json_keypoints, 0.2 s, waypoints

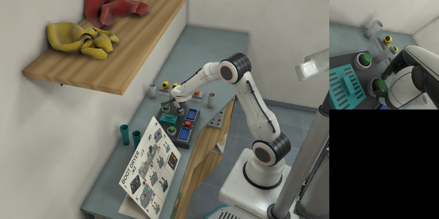R 653 -271 95, -8 -19 -98, 71 -70 8, 20, tips 22 37 176, 21 94 178, 10 62 91, -14 59 82, -31 57 74. Base. Camera -11 868 1283, 42 -61 -67, -84 -55 -2
{"arm": {"points": [661.8, -248.5, 212.7, 638.7, -257.3, 93.7, 666.7, -285.2, 96.9], "thumb": [21.5, 37.0, 176.4], "index": [21.4, 93.5, 178.0], "middle": [9.6, 62.4, 91.3], "ring": [-14.1, 59.2, 81.7], "little": [-31.0, 57.5, 74.2]}, "base": [0.0, 0.0, 0.000]}

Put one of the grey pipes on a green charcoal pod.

{"arm": {"points": [661.8, -248.5, 212.8, 638.2, -256.9, 93.7, 667.2, -285.6, 97.0], "thumb": [21.5, 35.7, 176.0], "index": [20.8, 96.2, 177.7], "middle": [8.6, 62.8, 100.2], "ring": [-14.2, 57.5, 88.8], "little": [-30.1, 56.3, 81.2]}, "base": [0.8, 0.4, 0.000]}
